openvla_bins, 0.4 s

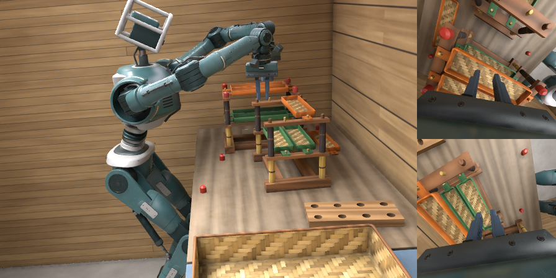R 197 -155 1560, 8 94 32, -98 2 19, 18. L 255 -264 1876, 7 95 31, -95 16 -27, 28. Base. Camera 1478, -8 -95 -31

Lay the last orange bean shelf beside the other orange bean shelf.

128 128 128 128 128 128 42 128 128 128 128 128 128 66 123 173 95
